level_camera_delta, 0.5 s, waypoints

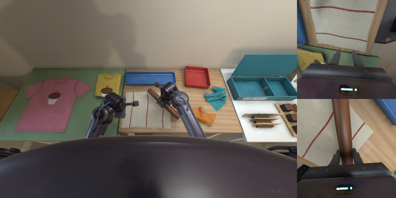R 103 693 333, 1 99 13, 73 -9 68, 37. L -147 645 263, 0 98 20, 0 20 -98, 38. Base. Head 0 62. Camera 756, 0 88 47, 100 0 0

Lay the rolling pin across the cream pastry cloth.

R453502491498458497463 L500500500 B500500500 E500500
